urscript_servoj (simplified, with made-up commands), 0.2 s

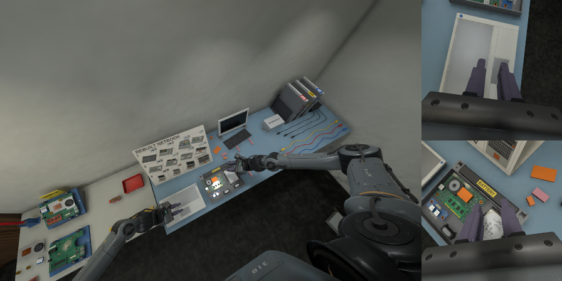R joints 29 61 -85 95 -5 -3 -132, 398 -249 112, 42 51 -75, 77 -63 0, 31. L joints 23 46 -69 92 -38 -4 -163, 323 117 93, 1 -63 -78, -100 -1 0, 24. Torso joints 654. Base. Camera 217 -29 967, 41 -21 -89, -45 -89 0
right: servoj([0.5083, 1.0733, -1.4840, 1.6630, -0.0843, -0.0511, -2.3057])
right: rq_move(171)
left: servoj([0.3955, 0.8023, -1.2051, 1.6001, -0.6625, -0.0691, -2.8455])
left: rq_move(191)
set_torso([0.654])
set_base([0.000, 0.000, 0.0000])

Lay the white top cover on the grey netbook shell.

right: servoj([0.3776, 1.1511, -1.4491, 1.7834, 0.1237, -0.2230, -2.1739])
left: servoj([0.3976, 0.7753, -1.2189, 1.5520, -0.6567, -0.0621, -2.8707])
